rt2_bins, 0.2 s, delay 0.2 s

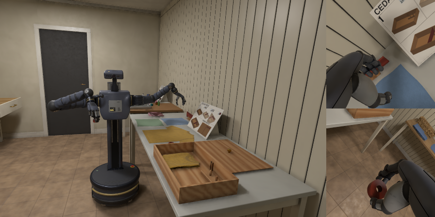R 461 -165 193, 0 0 -100, 94 35 0, 38, tips 16 20 125, 24 73 126, 6 73 125, -10 43 56, -22 42 51. L 52 694 221, 0 0 -100, -18 -98 0, 50, tips 15 -14 124, 21 -79 125, 4 -79 125, -12 -80 122, -27 -82 109. Base. Camera 1984 -92 605, -94 29 -21, 28 96 4

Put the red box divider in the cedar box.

0 128 128 128 128 128 128 196 128 128 128 128 128 128 128 128 128 128 128 128 128 128 128 107 149 121 128 129 132 122 128 128 128 128 128 128 128 128 128 128 128 128 128 128 128 128 128 128
